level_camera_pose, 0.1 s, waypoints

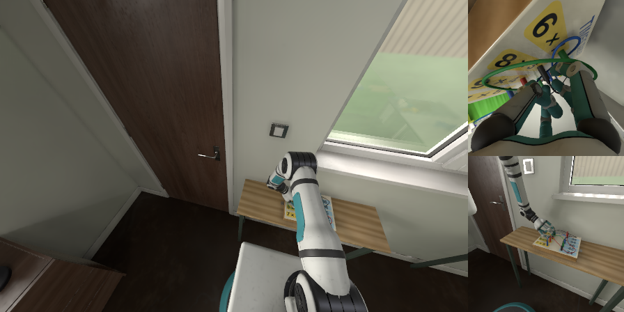R 434 946 464, 79 59 -19, 57 -81 -16, 26, tips 0 28 100, 24 -8 146, 11 14 146, -11 14 146, -23 -8 146. Base. Camera 1016, 0 74 67, 100 0 0
R608736366579559481557419484026t500500500i500500500m500500500r500500500l500500500 B500500500

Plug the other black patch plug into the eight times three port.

R608736366579559481557419484027t500500499r500500499
